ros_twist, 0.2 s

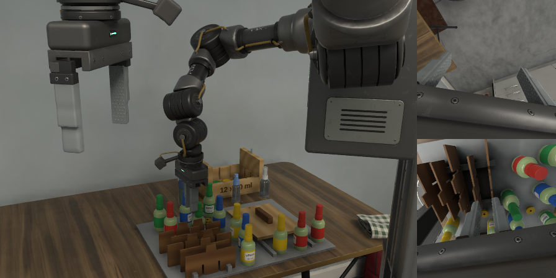R 433 -193 897, 0 0 -100, 67 -74 0, 20. L 368 445 1300, 0 0 -100, 0 100 0, 110. Base. Camera 127 914 1441, 22 -93 -29, -97 -23 0

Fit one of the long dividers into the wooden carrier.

right_twist: {linear: {x: 0.015, y: -0.025, z: -0.103}, angular: {x: -0.01, y: 0.02, z: -0.26}}
right_gripper: {position: 0.020}
left_twist: {linear: {x: 0.000, y: 0.000, z: 0.000}, angular: {x: 0.00, y: 0.00, z: 0.00}}
left_gripper: {position: 0.110}
cmd_vel: {linear: {x: 0.000, y: 0.000}, angular: {z: 0.00}}
